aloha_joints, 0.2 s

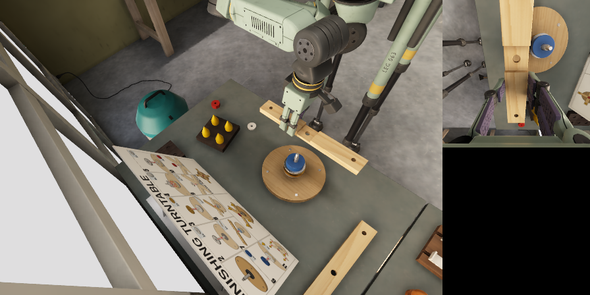R joints 50 109 -68 126 -62 101 -10, 555 86 143, 0 -9 -100, 100 0 0, 39. Torso joints 567. Base. Camera 914 292 661, -27 -47 -84, -73 67 -14
[0.880, 1.898, -1.184, 2.192, -1.090, 1.760, -0.172, 0.33, 0.567, 0.000, 0.000, 0.000]

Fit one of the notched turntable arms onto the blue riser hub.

[0.805, 1.913, -1.230, 2.045, -1.133, 1.781, -0.239, 0.25, 0.568, 0.000, 0.000, 0.000]
